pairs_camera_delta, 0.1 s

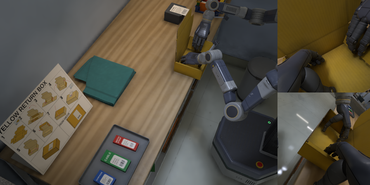R 393 -300 1704, 1 61 79, -45 71 -54, 96, tips 18 -9 124, 21 99 125, 4 105 125, -13 104 121, -29 100 105. L 319 -173 1628, 14 35 93, 85 44 -29, 74, tips 19 -5 125, 21 -94 126, 5 -95 125, -12 -98 121, -28 -95 107. Base. Camera 2008, -1 -61 -79

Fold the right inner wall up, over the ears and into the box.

R: position x=-3 y=+6 z=+1 rotation rx=+0.2 ry=+0.1 rz=+0.1 grip=-5 thumb thumb_x=-3 thumb_y=+6 thumb_z=+0 index index_x=+0 index_y=-1 index_z=+0 middle middle_x=+0 middle_y=+1 middle_z=+0 ring ring_x=+0 ring_y=+1 ring_z=+0 little little_x=+1 little_y=+0 little_z=+0 | L: position x=+4 y=+8 z=+10 rotation rx=-0.5 ry=+1.0 rz=-0.5 grip=+6 thumb thumb_x=-4 thumb_y=+6 thumb_z=+0 index index_x=+0 index_y=+1 index_z=+0 middle middle_x=+0 middle_y=-1 middle_z=+0 ring ring_x=-1 ring_y=+2 ring_z=+1 little little_x=+0 little_y=-2 little_z=+0 | base forward=+0 left=+0 turn_left=+0.0
